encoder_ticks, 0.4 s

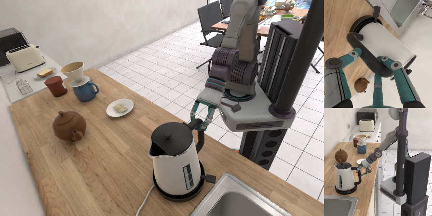R joints -53 -3 143 -6 4, 271 283 171, 43 57 -70, 47 52 71, 21, tips 0 -43 121, 2 1 121, -5 3 122. Torso joints 645. Camera 315 677 597, 12 -76 -64, -99 -4 -14
1445,2012,3680,1980,2089,21,0,-43,121,2,1,121,-5,3,122,645

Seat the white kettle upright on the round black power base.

1445,2010,3708,1934,2086,37,0,-13,115,-30,-14,78,27,-12,89,646
